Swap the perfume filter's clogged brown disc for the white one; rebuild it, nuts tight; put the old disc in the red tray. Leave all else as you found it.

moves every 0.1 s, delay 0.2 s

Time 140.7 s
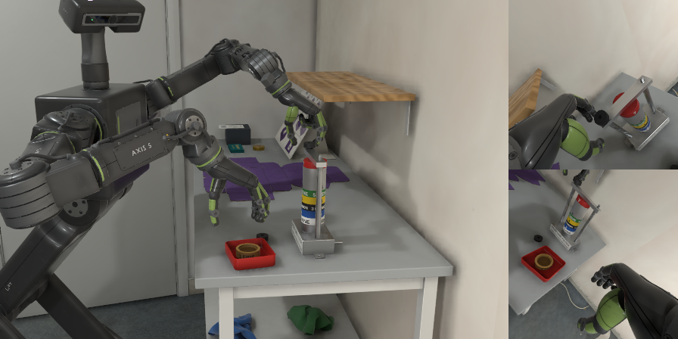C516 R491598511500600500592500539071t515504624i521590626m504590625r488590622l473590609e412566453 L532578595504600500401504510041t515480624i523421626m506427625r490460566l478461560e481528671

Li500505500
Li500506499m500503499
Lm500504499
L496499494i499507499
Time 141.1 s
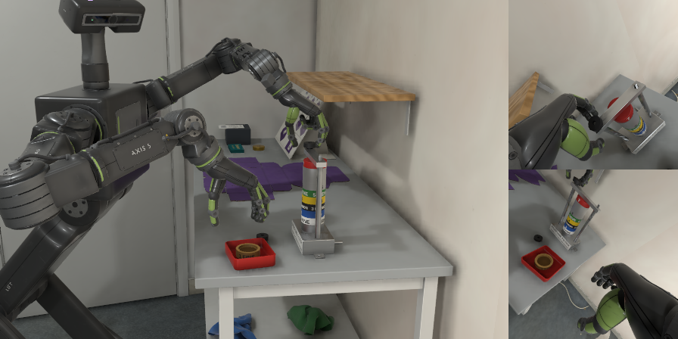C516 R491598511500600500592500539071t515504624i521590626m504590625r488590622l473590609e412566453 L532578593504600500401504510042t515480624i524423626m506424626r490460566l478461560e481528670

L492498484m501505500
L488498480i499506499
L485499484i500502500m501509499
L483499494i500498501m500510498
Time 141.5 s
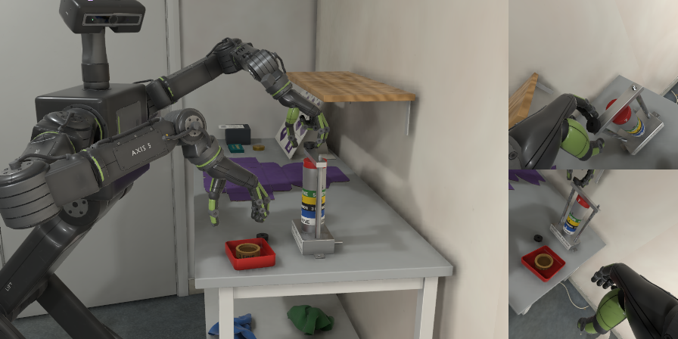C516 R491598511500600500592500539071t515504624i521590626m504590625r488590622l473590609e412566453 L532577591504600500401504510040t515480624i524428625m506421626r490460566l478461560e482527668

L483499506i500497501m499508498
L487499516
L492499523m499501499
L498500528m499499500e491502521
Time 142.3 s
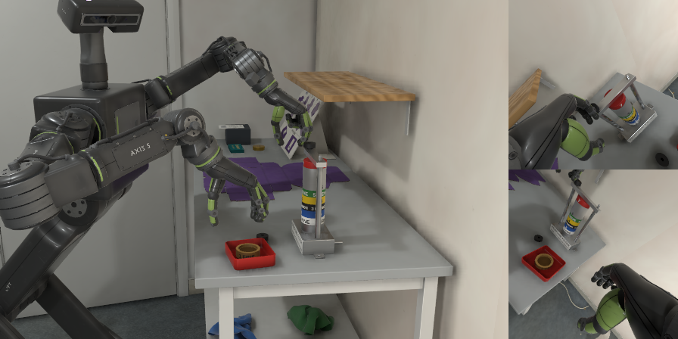C516 R490598511500600500592500539071t515504624i521590626m504590625r488590622l473590609e412566453 L524577597504600500401504511034t515480624i524432625m506431624r490460566l478461560e478527676

L514499496i501493500
L509499486
L504499479i501496501
L498498473
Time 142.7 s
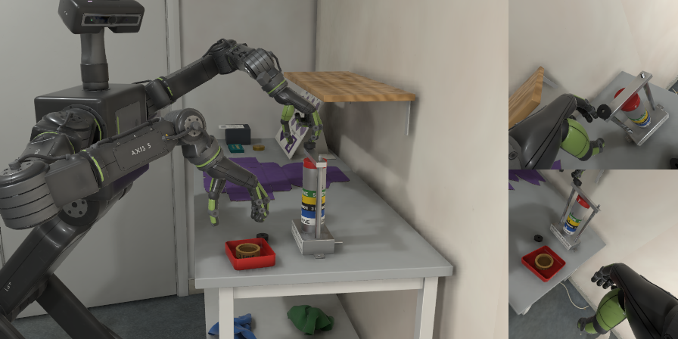C516 R491598511500600500592500539071t515504624i521590626m504590625r488590622l473590609e412566453 L530577600503600500401503510038t515480624i523428625m506427625r490460566l478461560e478529677

L493498472
L489498476i500504500
L485499483i500504499m501507498
L483499494m501508498e499494497
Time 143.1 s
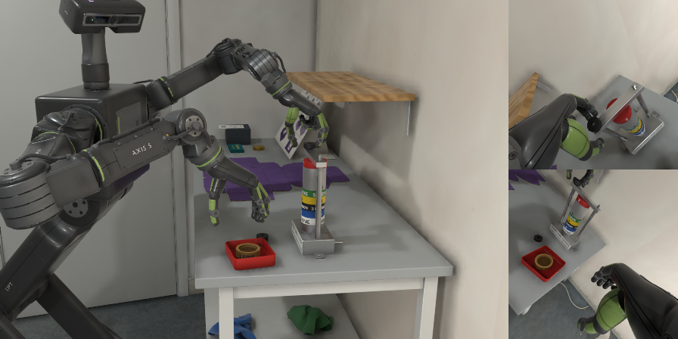C516 R491598511500600500592500539071t515504624i521590626m504590625r488590622l473590609e412566453 L532577591504600500401504510043t515480624i524423626m505421627r490460566l478461560e482528668

L483499506i500502500m500507499
L487499516m500504499
L492500523
L495501525500490500500m499500500
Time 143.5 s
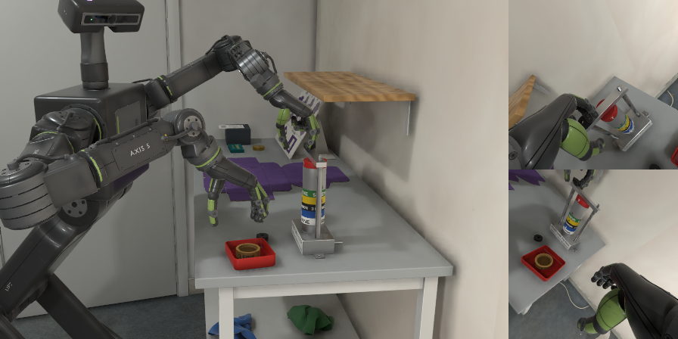C516 R490598511500600500592500539071t515504624i521590626m504590625r488590622l473590609e411566453 L525577587504600500401504511038t515480624i524427625m507427625r490460566l478461560e482526666

L495502520500474501500m499497502
L496501511500463501500e503485473
L501499505500459500500m500497501
L505498502501459500500m500498500
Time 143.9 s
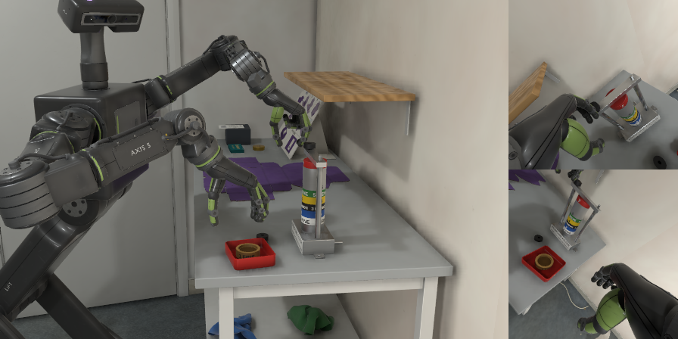C516 R491598511500600500592500539071t515504624i521590626m504590625r488590622l473590609e412566453 L522577596504600500400504493036t515480624i524428626m506430625r490460566l478461560e480525670

L509498498501460500500e506491454
L514499495500459500500e499484447
L519498493500459500500e499491444
L520498493500460500500t500496501i500506500m500505500e505507447
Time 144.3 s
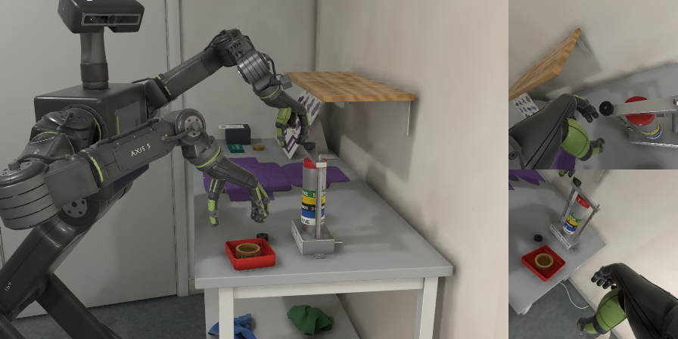C516 R491598511500600500592500539071t515504624i521590626m504590625r488590622l473590609e412566453 L525578597503600503423504437038t515480624i524427626m506427625r490460566l478461560e483520653

L518499494500460500500e508520451
L513499497500468500500t500495500i500506500m500505500e506520463
Lt500494500i500501500m500505500
L501499502500510499500t500494500m500505500
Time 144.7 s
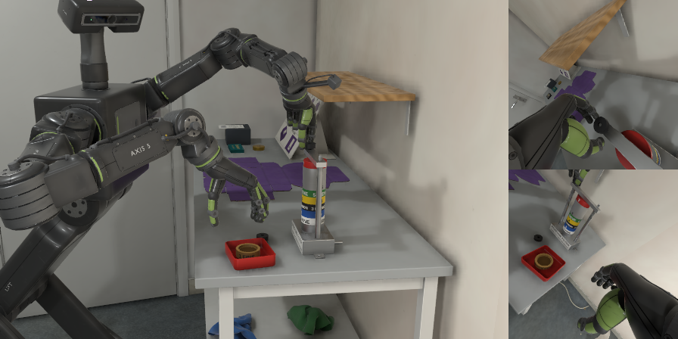C516 R491598511500600500592500539071t515504624i521590626m504590625r488590622l473590609e412566453 L534578593500600504481504402030t515476625i524431626m506431625r490460566l478461560e485524627

L500499502500537499500t500499500i499503500m500501500
L499499502499553499500t501494498i499506499m500502499r500500499l501500499e493481546
L500499502499559500500t501489497i499508498m500505498r500500497l501500497
L500499501500560500500t501485495i499508497m500507497e493495557
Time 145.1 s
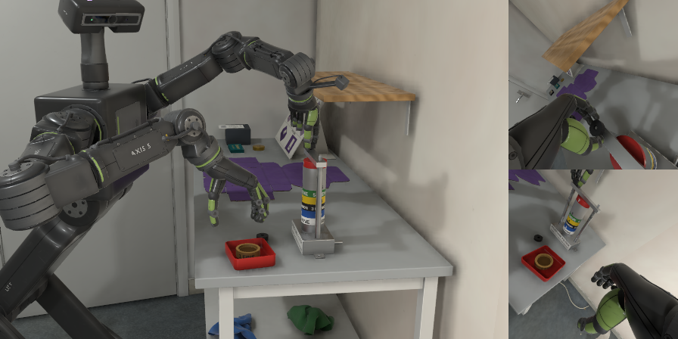C516 R491598511500600500592500539071t515504624i521590626m504590625r488590622l473590609e412566453 L535577593501600504463505407027t515474625i524432626m506434626r490460566l478461560e484521632

L499499501500559500500t500485496r500500497l501499497
L498499500499557500500t500486496i499506498m500505498r500500497l501499497e493512556
L499499501499555500500t500490498i499505499m500503499r500500497
L499498501500552499500r500500497l500500498
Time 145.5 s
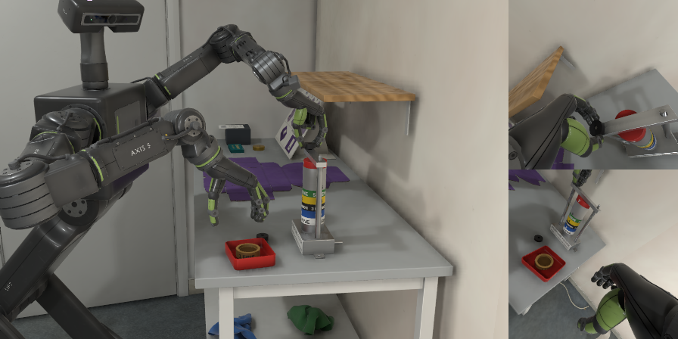C516 R491598511500600500592500539071t515504624i521590626m504590625r488590622l473590609e412566453 L535578593503600501402503482024t515473624i524434625m506435625r490460562l479461556e480520663

L499498501500547499500r500499497l500500498e497524532
L499499501499544500500l500500498
L499499501499543500500
L499498500500542500500t500490498m500505498r500499498l500499499e512538505
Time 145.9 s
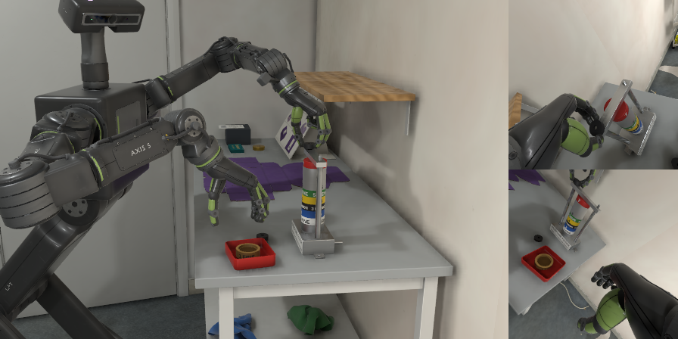C516 R491598511500600500592500539071t515504624i521590626m504590625r488590622l473590609e412566453 L535578593503600499416503554025t515473624i524433626m506434625r490460559l479460553e479531678

L499498500500542499500e517544495
L499499501499531499500e513534493
L498499501500513500500t497488497i500507499r500499499l500499499
Lt496487496i500508498m500505498
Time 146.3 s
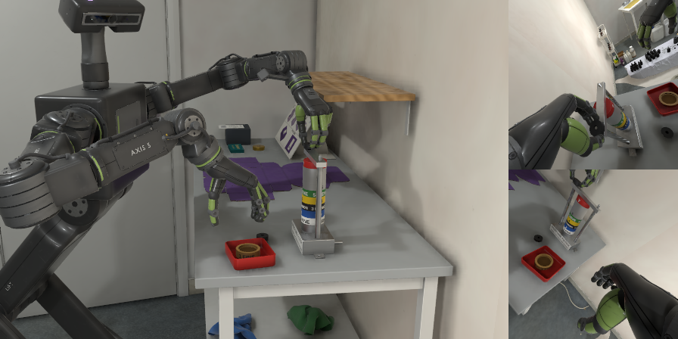C516 R491598511500600500592500539071t515504624i521590626m504590625r488590622l473590609e412566453 L535578593501600496462504592025t517473625i523433626m506435625r490459557l478459552e484547678

Lt496486496r499499499
Lt496488496i499507498
Lt499495498i499503499m500502499r500499500
L498499501t501501500i500499500m500499500r501500500
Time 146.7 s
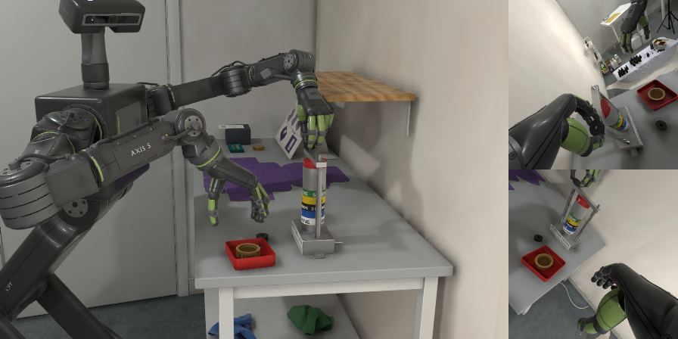C516 R491598511500600500592500539071t515504624i521590626m504590625r488590622l473590609e412566453 L535578593501600496467504594024t517473624i524433626m505434625r490458556l478458551e484547677

L498499501500487499500t500503500i500497500m500497500e495490505
L497499500501469500500t500504500i500496500m500496500
L497498500500459500500t499506500i500494500m501493500r500501502l500501501
L499498500500457499500t499504500i500496500m501495500r500502506l501502505
L500499500500456500500t499502500l500501504
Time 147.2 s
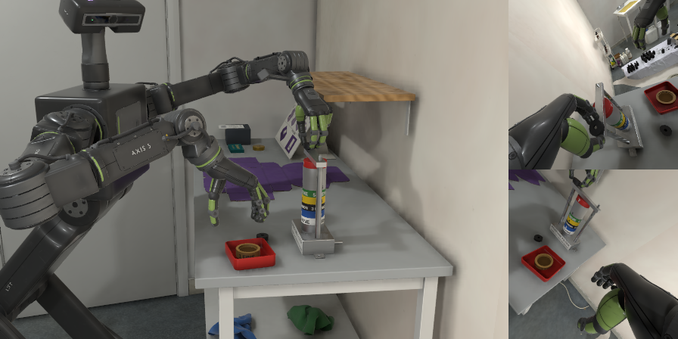C516 R491598511500600500592500539071t515504624i521590626m504590625r488590622l473590609e412566453 L535578593501600497447503585030t517476624i524430626m505431625r491458556l478458551e482543679

L500500500500452500500t499500500r499501503l500501503
L500499500500448500500t499500500r499500502l500500502e506474466
L499498500500446500500i500501500r500500502
L499498500500445500500r500500502l501500502e508479449
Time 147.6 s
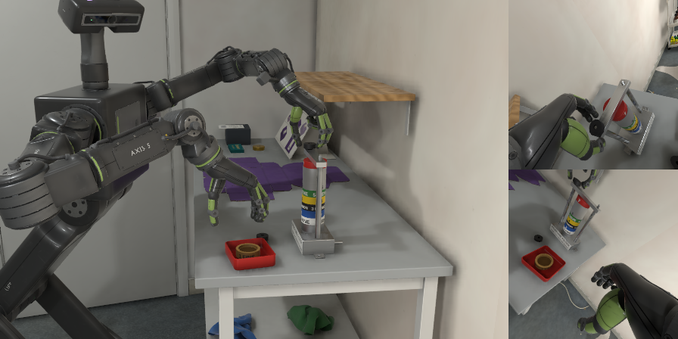C516 R491598511500600500592500539071t515504624i521590626m504590625r488590622l473590609e412566453 L535578593503600499403503524039t516480624i524426626m506426625r490460562l478460555e483531670

L499500500500445500500r500500502e506483444
L499499501500445500500t500498500i500503500m500502500r500500503l501501503e504488442
L499499501500444501500t500496500i500506500m500505500r500500502e503496443
L498499501500446501500i500506500e500498444
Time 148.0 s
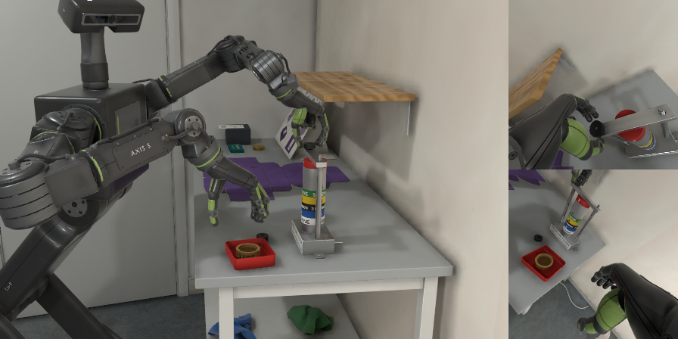C516 R491598511500600500592500539071t515504624i521590626m504590625r488590622l473590609e412566453 L535578593504600501411504454038t515480624i524427626m506426625r490460564l479460557e485525654

L498500500501462500500t499496500i500506500m500505500
L498498500t499497500i500506500m500505500
L498499502500514500500t500496500i499502499m500505500
L499499502499540500500i499505498m500502499e495488534
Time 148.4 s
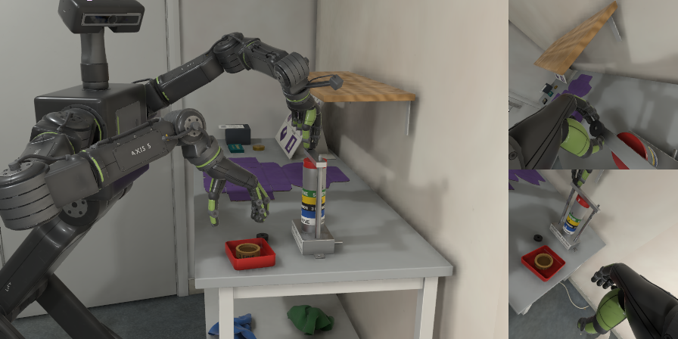C516 R491598511500600500592500539071t515504624i521590626m504590625r488590622l473590609e412566453 L535577593502600504465505406029t515476624i524433626m506432625r490460566l479461560e485523633

L499499502499553500500t501489497i499508497m500503498r500500497l500500498
L498499501500556500500t500485496i499509498m500504498l500500497
L498499501500557500500t499486496i499508498r500500497l501500497
L499499501500556500500t498486496i498509498m500505498r500500497l501499497
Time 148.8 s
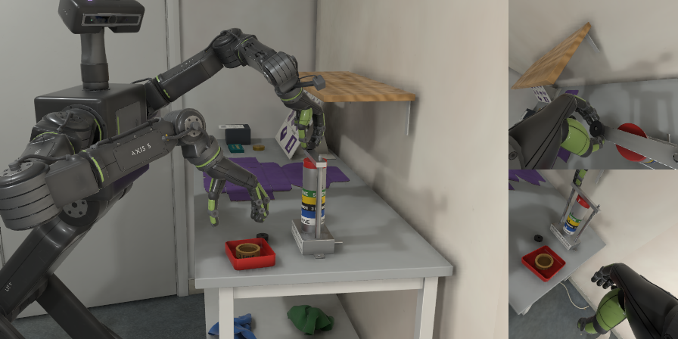C516 R490598511500600500592500539071t515504624i521590626m504590625r488590622l473590609e412566453 L535578593503600502420504440025t517474624i524435625m506434625r490460565l479461559e483521651

L499499501500540500500t498484495i498511497m500506497r500500497
L499498501499516499500m500506498r500500497l500500498
Lt495485496r500500497l500500498
Lt493485496l500500498
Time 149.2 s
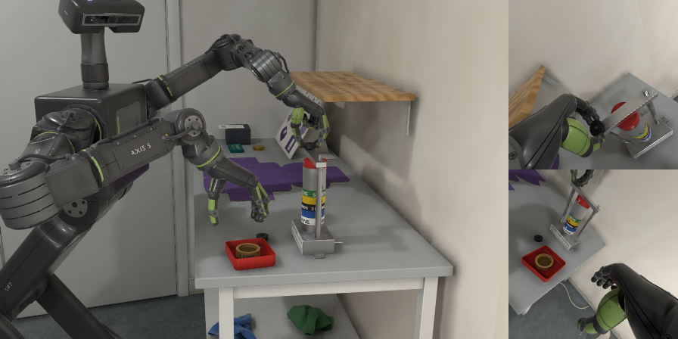C516 R491598511500600500592500539071t515504624i521590626m504590625r488590622l473590609e412566453 L535578593504600501400504501024t519473624i524434626m506435624r490460561l479460555e482525666

Lt494486496i499510497m501505498r500500498
Lt497493498i500505499m500502499r500499500
Lt501500500i500499500m500499500r500500501l500500501
Lt501502500i500497500m500497500
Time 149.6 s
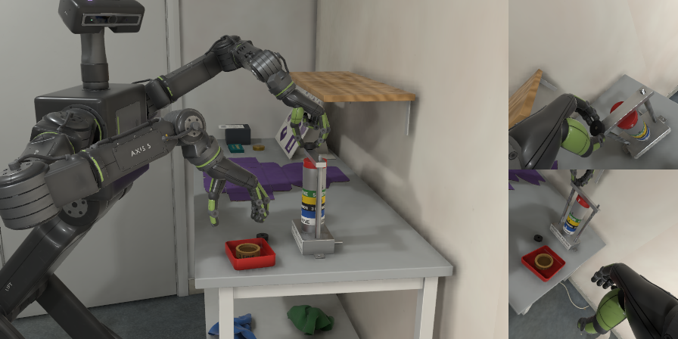C516 R491598511500600500592500539071t515504624i521590626m504590625r488590622l473590609e412566453 L535578593504600500400504503024t519474624i524434626m506435624r491460558l479460553e481526667

Lt500504500i500495500m500496500
Lm500497500
Li500496500m500497500r500500501
Lt498501500r500500503l500500502
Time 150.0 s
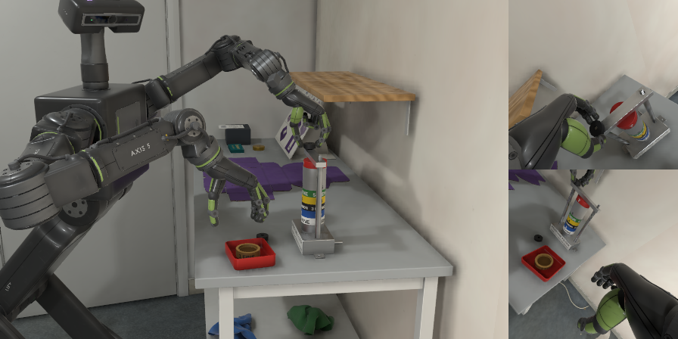C516 R491598511500600500592500539071t515504624i521590626m504590625r488590622l473590609e412566453 L535577593504600500400504503033t520477624i524429626m505431625r491460559l479460554e481526667

Lt497501500m501498500r500499503
L499494501t496501500r499499503
L498487501t497503501i500499500m501497501r499500503l500500502
L493487499
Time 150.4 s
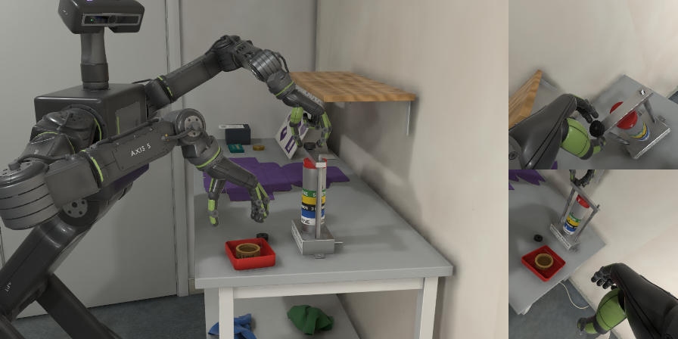C516 R491598511500600500592500539071t515504624i521590626m504590625r488590622l473590609e412566453 L535577593504600500400504503036t517478624i524427626m506428625r490459563l479460556e481525667

L487493497t499502500r500500502l500500502
L475497493500499501500l500500502e497491495
L462498488500498501500r500500501e495486492
L458500487500498500500l501500501
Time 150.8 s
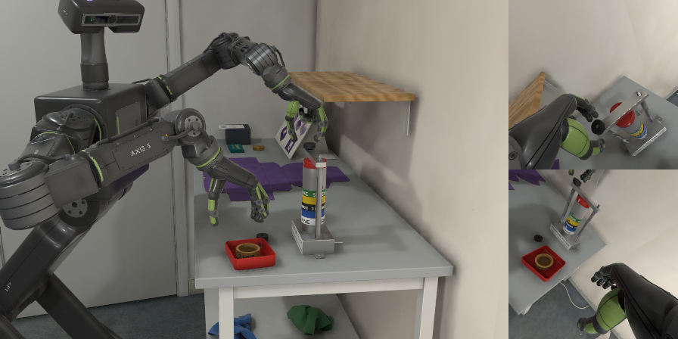C516 R491598511500600500592500539071t515504624i521590626m504590625r488590622l473590609e412566453 L529573591504600500400504503040t515481625i524426626m507426626r490460565l478461558e480522667

L460505487500498500500
L470515491500497500500
L480527495500497500500
L487539497500498501500
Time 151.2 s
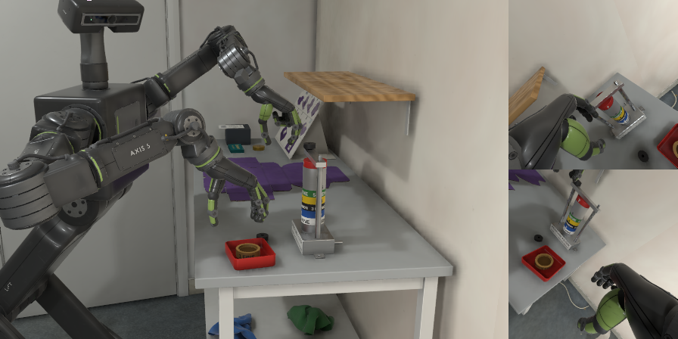C516 R490598511500600500592500539071t515504624i521590626m504590625r488590622l473590609e412566453 L514575585504600500400504500041t515481624i524426626m507426626r490460566l479461559e479519663

L491546498500498500500e512514486
L492549498500498500500e513516483
L492549498500497500500e515520483
L492548499500497500500e515524482
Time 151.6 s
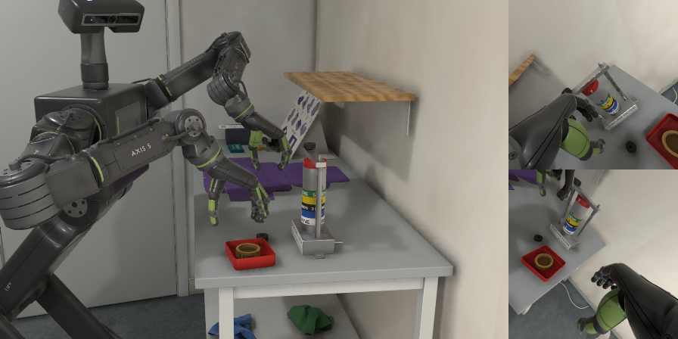C516 R491598511500600500592500539071t515504624i521590626m504590625r488590622l473590609e412566453 L508593584504600500400504496041t515481624i524426626m507426626r490460566l479461559e483523658

L492550499500498500500e514527481
L493548499500498500500e513529482
L493546499500497500500e512529483
L495537500e508524485
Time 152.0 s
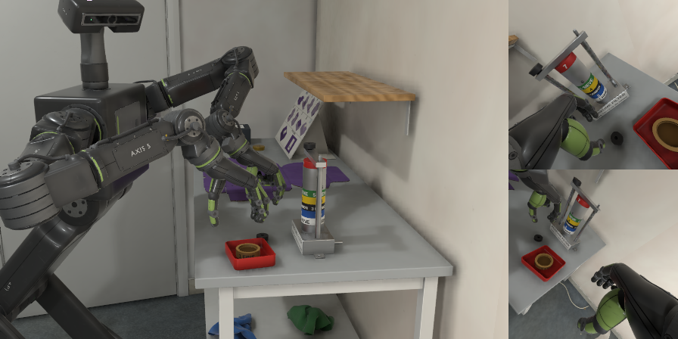C516 R491598511500600500592500539071t515504624i521590626m504590625r488590622l473590609e412566453 L505618583503600501400503492041t515481624i524426626m507426626r490460566l479461559e491536648

L497525501
L498512501
hold
hold
